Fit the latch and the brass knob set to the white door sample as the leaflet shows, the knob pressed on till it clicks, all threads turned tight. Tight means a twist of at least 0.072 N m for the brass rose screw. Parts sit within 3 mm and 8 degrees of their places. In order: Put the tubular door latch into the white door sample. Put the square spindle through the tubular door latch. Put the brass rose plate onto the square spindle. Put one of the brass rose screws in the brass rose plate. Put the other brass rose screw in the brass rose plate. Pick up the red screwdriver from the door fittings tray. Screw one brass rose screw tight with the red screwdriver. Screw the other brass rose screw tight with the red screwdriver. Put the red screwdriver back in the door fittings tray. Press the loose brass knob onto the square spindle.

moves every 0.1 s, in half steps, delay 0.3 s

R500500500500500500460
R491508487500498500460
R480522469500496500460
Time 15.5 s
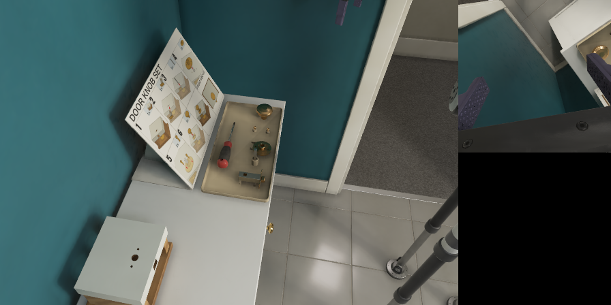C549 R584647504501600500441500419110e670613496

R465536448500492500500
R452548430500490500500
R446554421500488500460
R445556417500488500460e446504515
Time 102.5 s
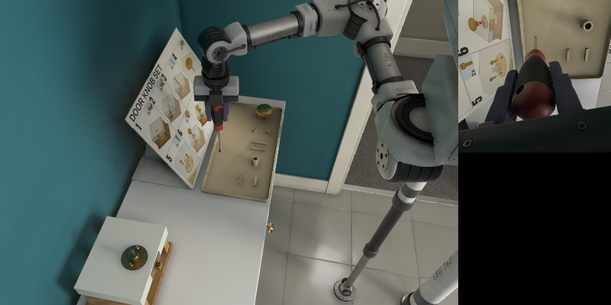C549 R489683434500600500600500505033e575621459

R462462432500460500500
R462468430500460500500
R460472430500460500500e438500475
R460474428500460500500
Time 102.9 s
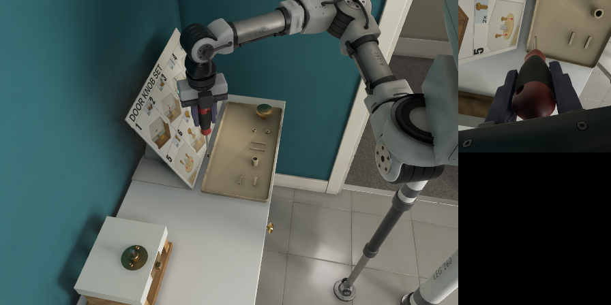C549 R483674423500600500595500530033e566618457

R457478425500460500500
R459478424500460500500
R459480424498460502500
R459480426498460502500
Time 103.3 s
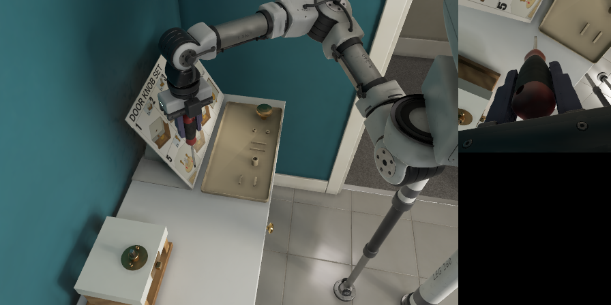C549 R473667407500600500581499559033e550617449

R457480427500460500500
R457478427500460500500
R457478425500460500500
R459480426500460502500
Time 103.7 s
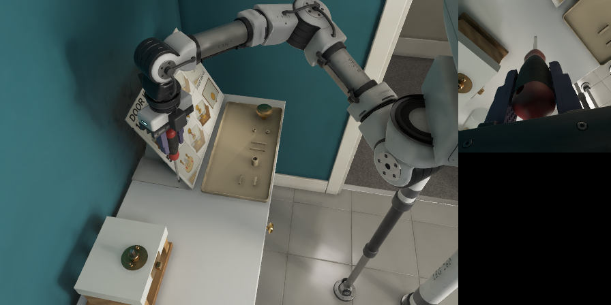C549 R466664393500600500564500577033e540617443

R459480426500460502500
R459480426500462502500
R460480428500464500500
R466482441500468500500
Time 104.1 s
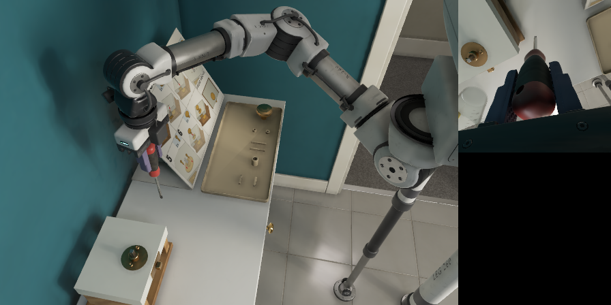C549 R456659376500600500536500593033e525616429

R475486456500476502500
R487492476500486502500
hold
hold
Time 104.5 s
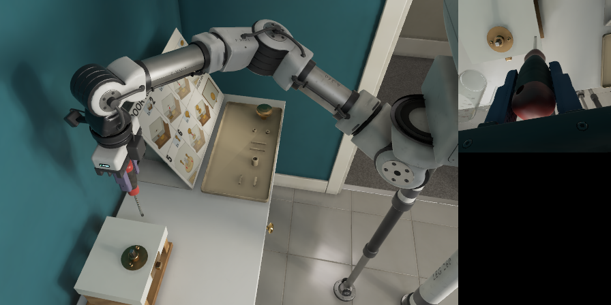C549 R449655363501600500512500599033e517616417

hold
hold
R499506484
R499510465498502498500
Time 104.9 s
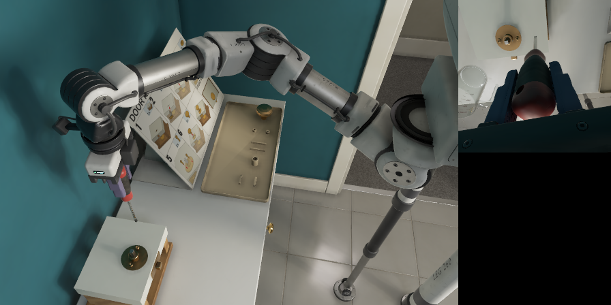C549 R447655361500600500508500600033e516616416

R499516453
R497518456498500498500
R498524470500500498500
R499524482
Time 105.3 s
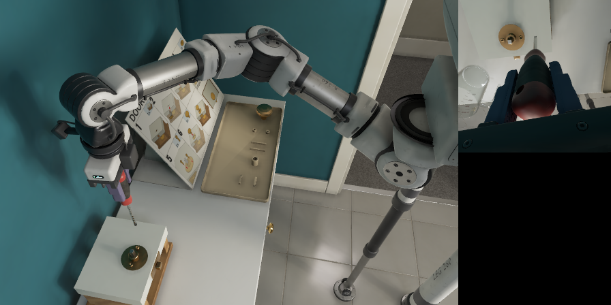C549 R447656357500600499509501600033e514617413

R498516492
hold
hold
hold
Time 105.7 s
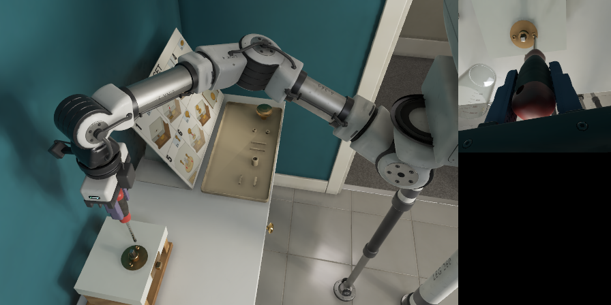C549 R447660351501600499509501600033e512618411

hold
R502506500
R504512497500498500500
R504514499
R502512500
R500512500
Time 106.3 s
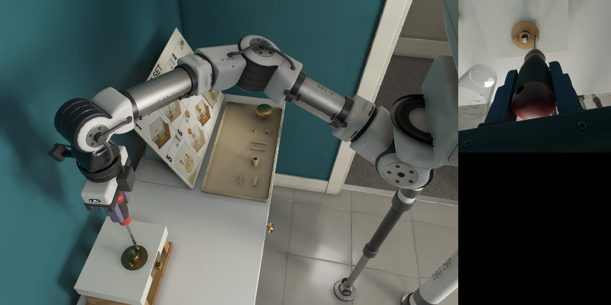C549 R447662351501600499509501600033e512619411

R500512500500508500500
R500508500500542500500
R500504500498582498500
R500504500498604498500e502492502
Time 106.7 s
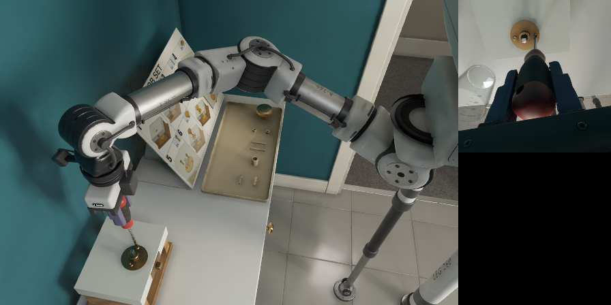C549 R447664350501600499509501600033e512620412

R500504500500608498500
R500504498500610498500
R500502500500610498500
R500502500498608498500
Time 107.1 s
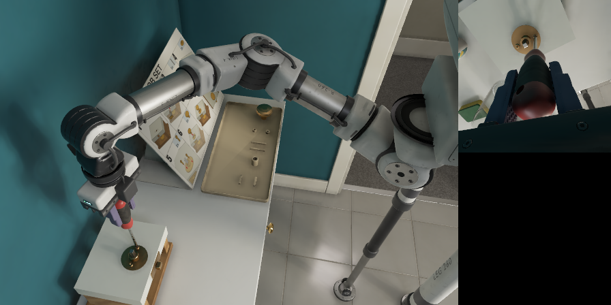C549 R447665351500600499553501585033e513619412

R500502500498608498500e500502502
R500502500500608498500
R500502498499602496500e499498496
R502502500499566496500
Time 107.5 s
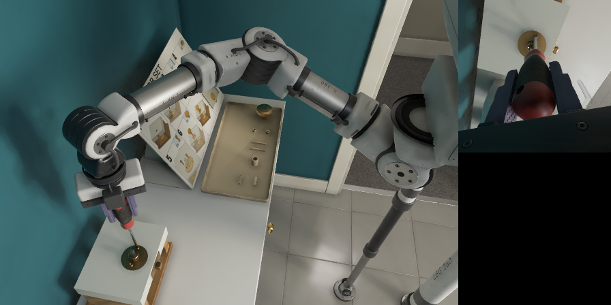C549 R447665351499600499597501524033e514615412

R502502500500526498500
hold
hold
R502494498500494498500
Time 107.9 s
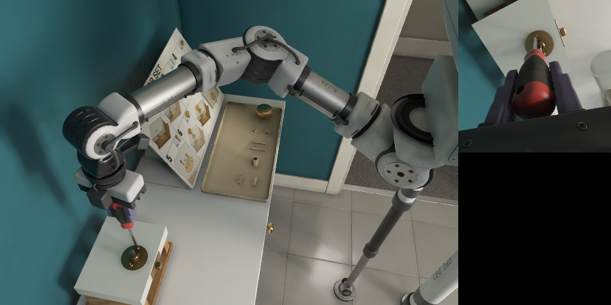C549 R447665351498600499591501460033e514614412

R502488498500482498500
R502488500500446498500
R500494500500410500500
R500498500500392500500
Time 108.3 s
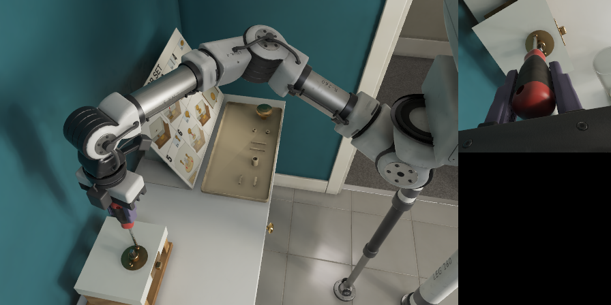C549 R447665351498600499591501459033e515614412

R500500500500388502500
R500500502500388502500
R500500502500388502500
R500500500500388502500
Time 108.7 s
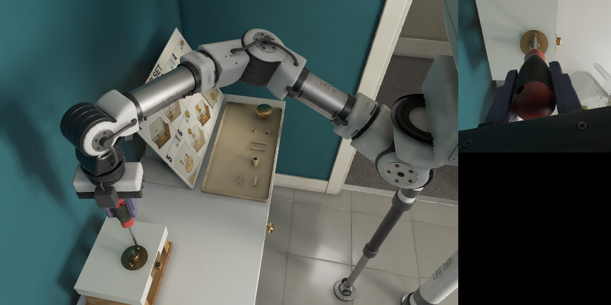C549 R447663350500600498599500511033e513617412

R500500500500388502500
R500500500502388500500
R500500500502388500500
R500500500500386502500
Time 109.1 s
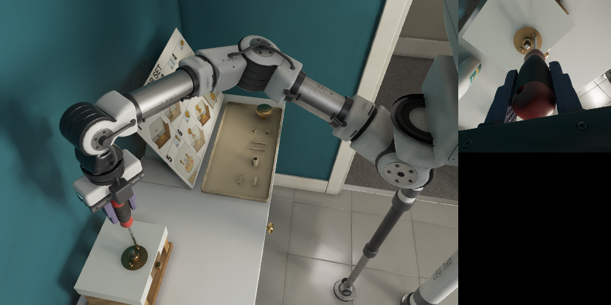C549 R447663350501600498554501584033e512621412

R500500500500386502500
R500500500500388500500
R500500500500388500500
R500500500500388500500e502496500
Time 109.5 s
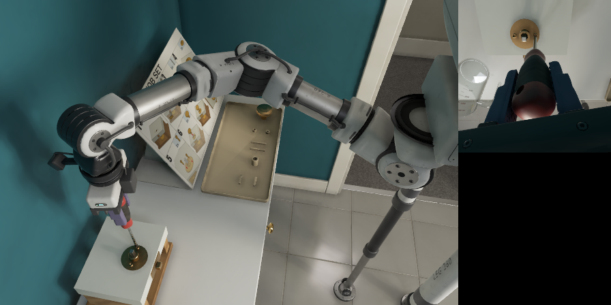C549 R447663350501600499487501599033e511623411

R502500500500388502500
R500498500500388502500
R500500500500386500500
R500500500500386500500
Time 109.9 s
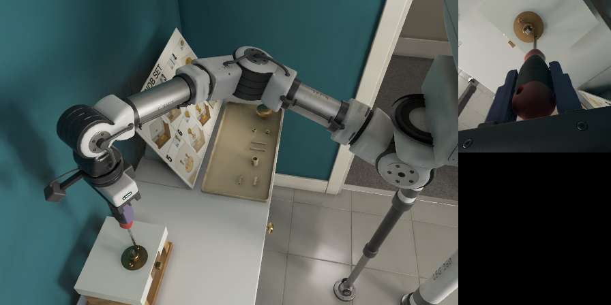C549 R447664351502600501415501552033e510624411

R500500500500386502500e505490503
R500500500500388502500
R500498500500388500500
R500500500500388500500
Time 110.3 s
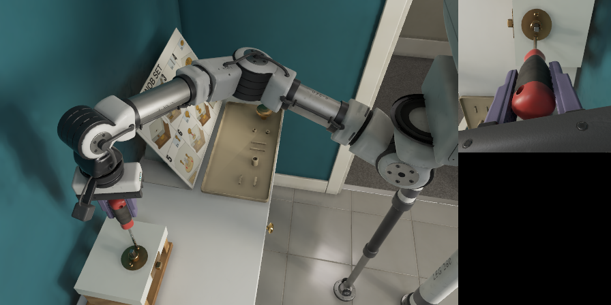C549 R447664350501600501403501475033e510625411

R498502500500394502500
R500508500502432502500
R500512500502480500500
R500510500500540498500
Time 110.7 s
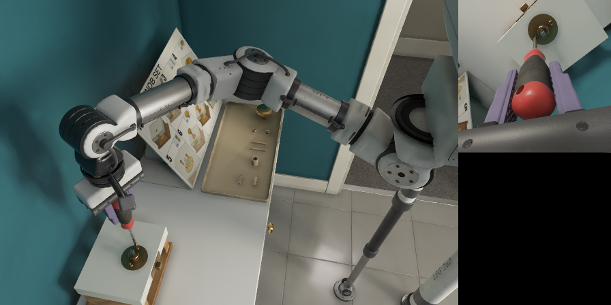C549 R447664350500600501442500419033e510626412

R500510500500586498500
R500510500500610498500
R500510500500616498500
R500510500500616498500
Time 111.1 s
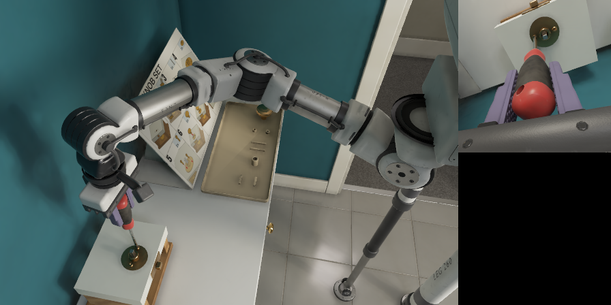C549 R447664351499600501451500413033e510626412

R500510500499616496500
R500510500499616496500
R502510500499616496500
R502510500499616496500
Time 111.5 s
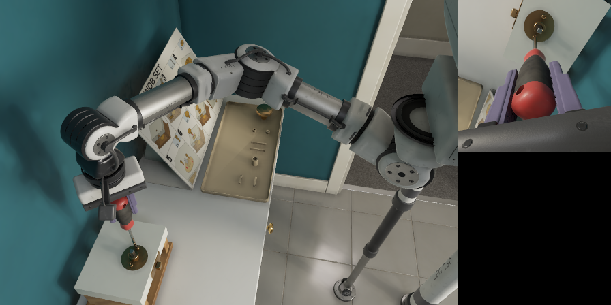C549 R447664351499600501407500464033e511624412

R502510500499616496500
R502510500497616496500
R502510500497618496500e502496502
R502510498497618496500
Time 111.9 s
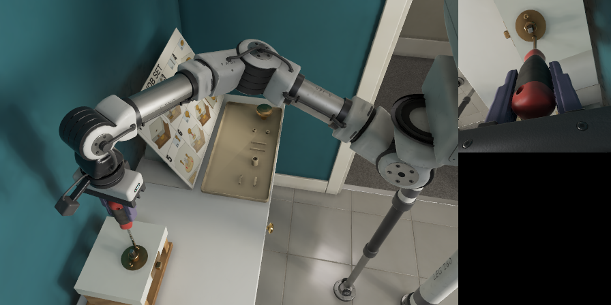C549 R447664351500600501409500542033e512621411

R502510498497616496500
R502510498497616496500
R502510498497616496500
R502510498497616496500
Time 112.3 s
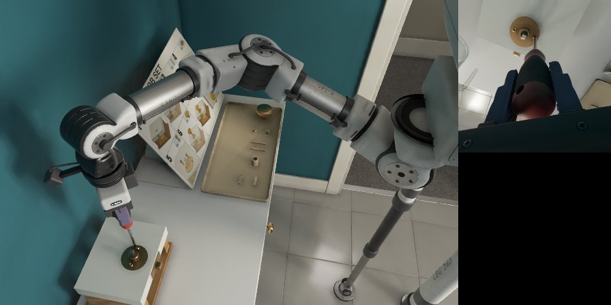C549 R447664351500600500468500595033e513619411

R502510498495616497500e499506506
R500510498495616497500e497512507
R500510498495616497500e501502504
R499510496498618498500e502498502
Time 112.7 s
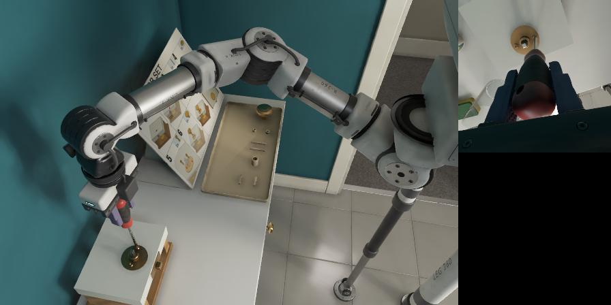C549 R447664351500600500546500589033e514614411

R500510498498618498500
R498510498496616499500
R498508500496608499500
R500502498498566498500
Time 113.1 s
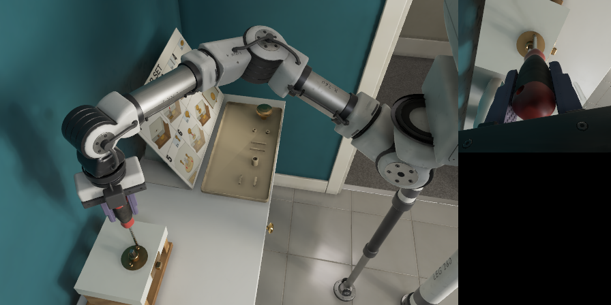C549 R447664351499600500596501528033e514614411

R500494498500514498500
R500492500500456500500
R500494502500414502500
R500498502500392500500
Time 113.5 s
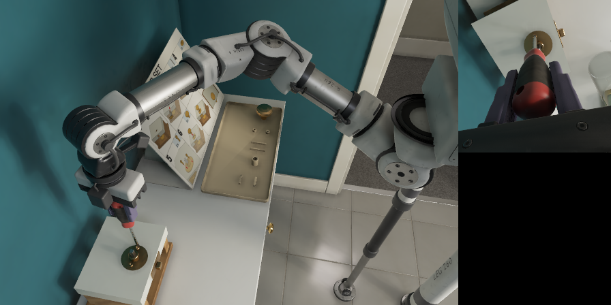C549 R447664350499600499592500462033e516611410

R500500500500388500500
R500500498500388500500
R500500500500388502500
R500500500500386502500
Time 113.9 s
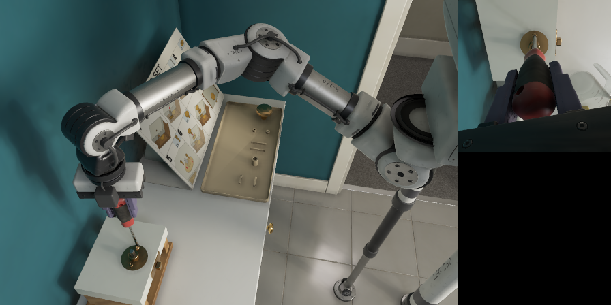C549 R447663351500600499598500521033e514615411

R500502500500386502500
R500502500500388502500
R500500500500388502500
R502498500500388500500
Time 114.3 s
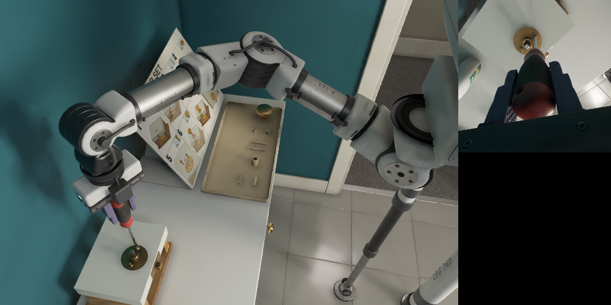C549 R447663350501600499554501584033e513619412

R502500500500388500500
R500500500500386502500
R500500500500386502500
R500500500502388502500
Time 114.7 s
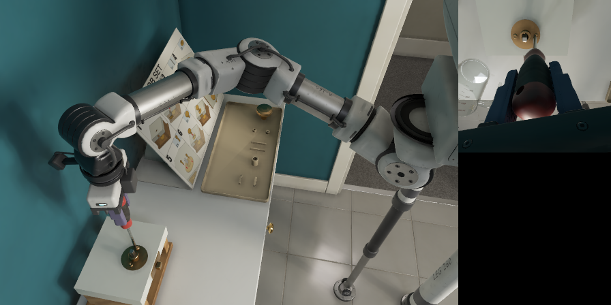C549 R447663350501600499487501599033e512621412

R500500500502388500500
R500500500500388500500
R500500500500386500500e502496502
R500502502500386502500
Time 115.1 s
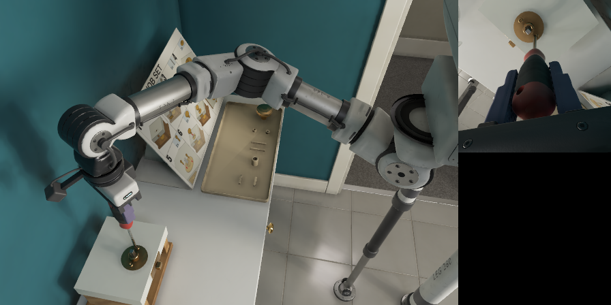C549 R447663351501600500420501560033e511624411

R500500502500388502500
R500500500500388500500
R498500500500388500500
R500500500500388500500e500502500
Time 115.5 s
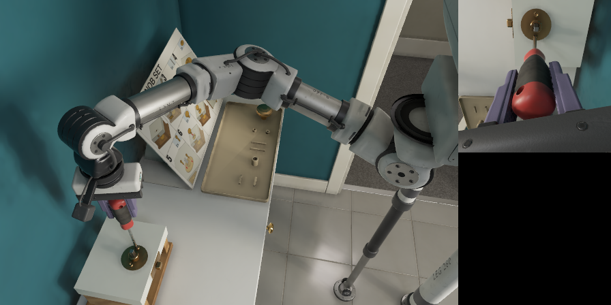C549 R447664351500600501401501484033e510624411

R500500500500394502500e507486505
R500506500500430502500
R500512500
hold
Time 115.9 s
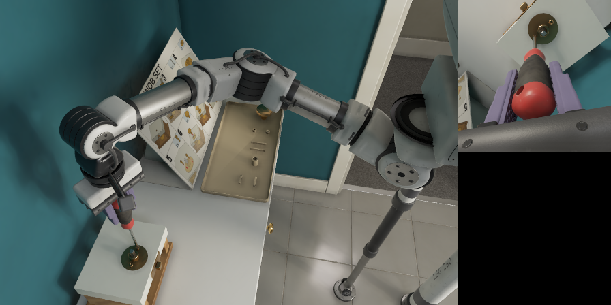C549 R447664351500600500450500413033e510625412

hold
hold
R498510500500546498500
R500510500500590498500
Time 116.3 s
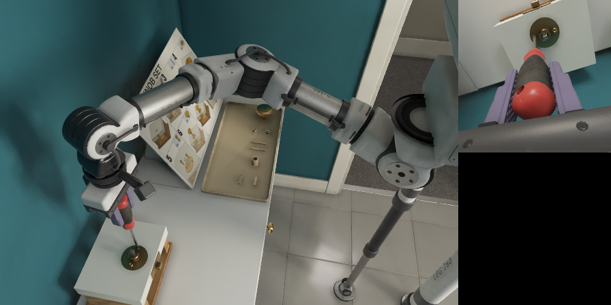C549 R447664351499600501469500405033e511625412

R500510500500614498500
R500510500500616498500
R500510500499616496500
R500510500499616496500
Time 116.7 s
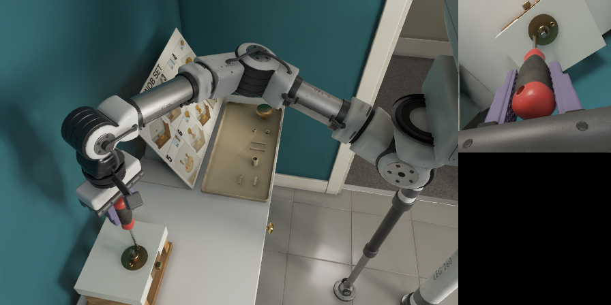C549 R447664351499600501436500424033e511624412

R502510500499616496500
R502510500499616496500
R502510500499616496500
R502510500499616496500
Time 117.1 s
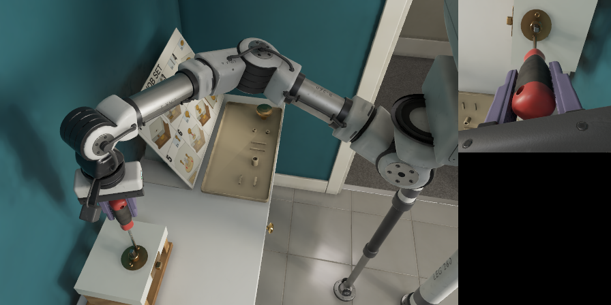C549 R447664351500600501400500493033e512621411

R502510500499616496500
R502510498497616496500
R502510498497616494500
R502510498497616494500e498502498
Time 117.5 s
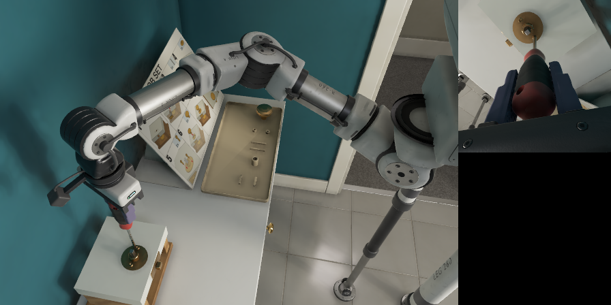C549 R447664351500600501426500567033e513617411

R502510498497616496500e498504502
R502510500497616496500e499508506
R502510500497618496500e499510506
R500510498497618496500e500504502
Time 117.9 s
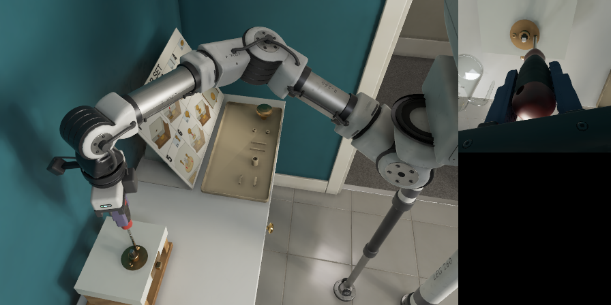C549 R447664351500600500497500600033e514614411

R500510498497616496500e496510503
R500510498497616496500e496510503
R500510498497616496500e498506502
R500510498497616496500e499510504
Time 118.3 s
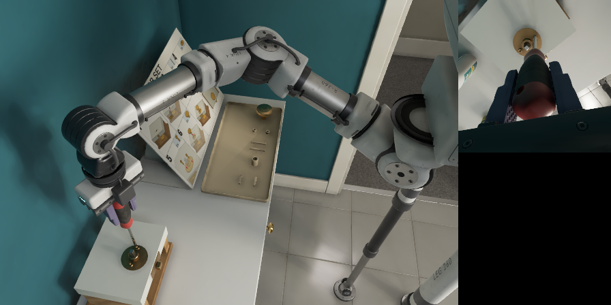C549 R447664351499600499571501571033e514614411

R502510500498616498500e499506504
R502508500498608498500
R500502500498566498500
R500494498498514498500
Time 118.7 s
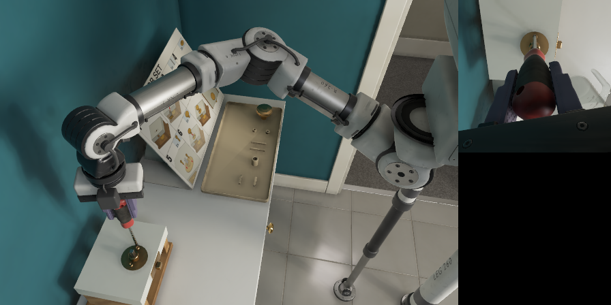C549 R447664350499600500599501489033e514615411

R500492498500456498500
R500494500500414500500
R500498500500392500500
R500500500500388500500
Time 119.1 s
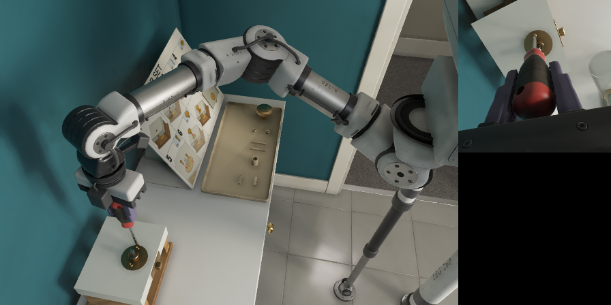C549 R447664350499600499594501466033e515614411

R500500500500388502500
R502500500500388502500
R502500502500388502500
R500500500500386502500e496508499
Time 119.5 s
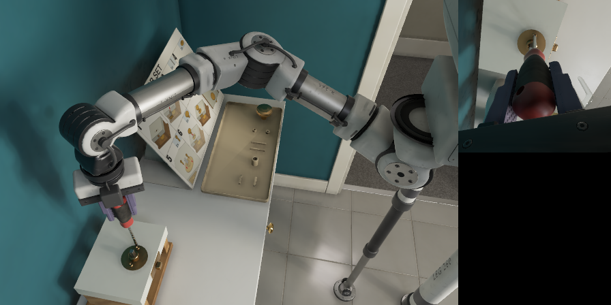C549 R447663350501600498592500539033e513618412

R500502500500386502500
R500500500500388502500
R500500502502388500500
R500500500502388500500
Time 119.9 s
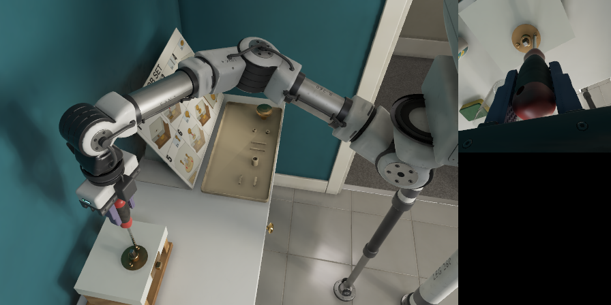C549 R447664350501600498536501593033e512621412

R500502500500386502500
R500500500500386502500
R500498502500388500500
R500500500500388500500
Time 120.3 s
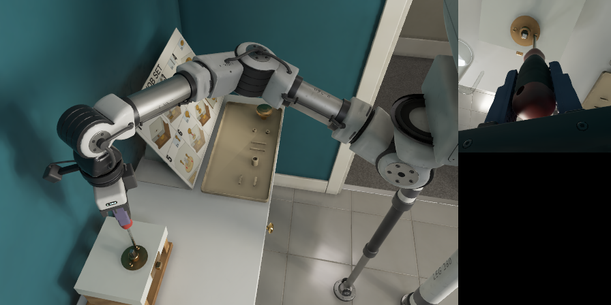C549 R447664350502600500450501586033e511624411

R500502500500388500500e502496500
R500500500500386502500
R500498500500388502500
R500500500500388500500
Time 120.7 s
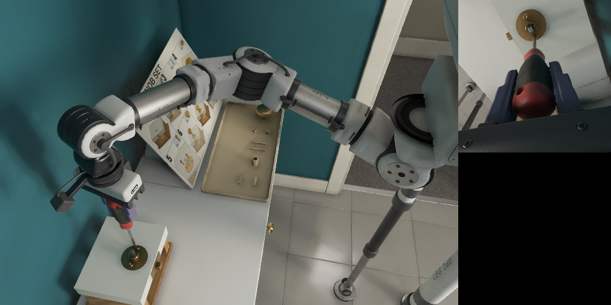C549 R447664351501600501403501524033e510625411

R500502500500388500500
R500500500500386500500e500500502
R500498500500386502500e504482501
R500500500500394502500
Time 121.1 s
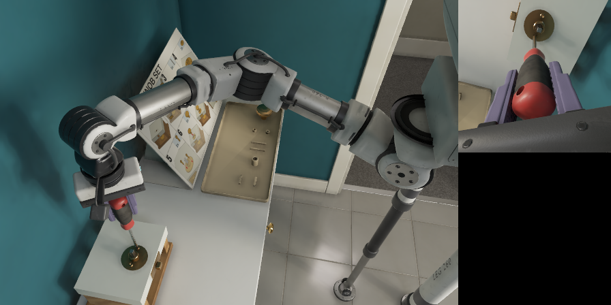C549 R447664351501600501410501456033e510626411

R500508500500432502500
R500512500500480500500
R500510500500540500500
R500504500500586500500
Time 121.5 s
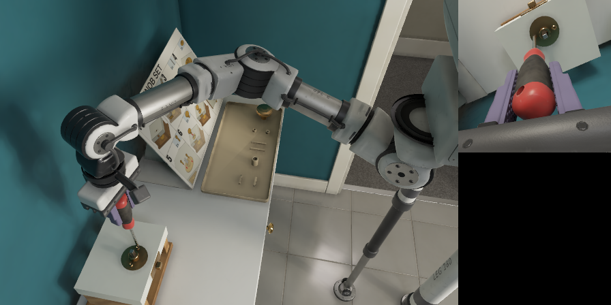C549 R447664351499600501465500406033e511625412

R500500500500608500500
R500498500500612498500
R500498500500614498500
R500500500500614500500
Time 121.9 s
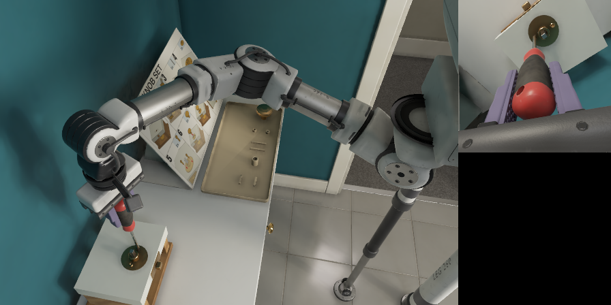C549 R447666350500600501435500424033e511625412

R500500500500614500500
R500500502500614500500
R500498502500614500500e502490498
R500500500502614500500
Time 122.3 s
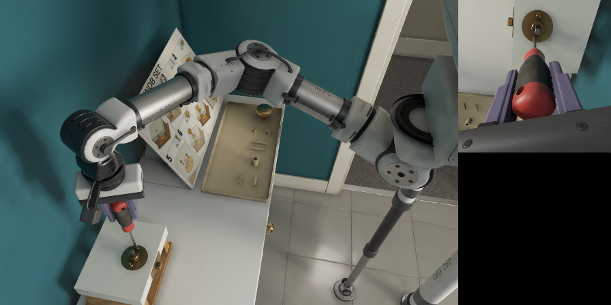C549 R447666350501600501400501494033e511622412

R500500500502614500500
R500500502502614498500
R500500502502614498500
R500500502502614498500
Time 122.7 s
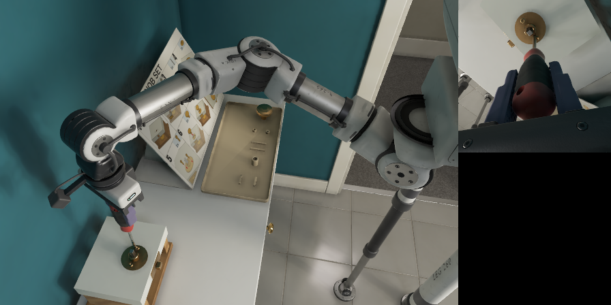C549 R447666350501600499427501568033e512620412

R500500502502614500500
R500498502504614499500e502496500
R501498504504614497500
R500500502503614495500e499498496
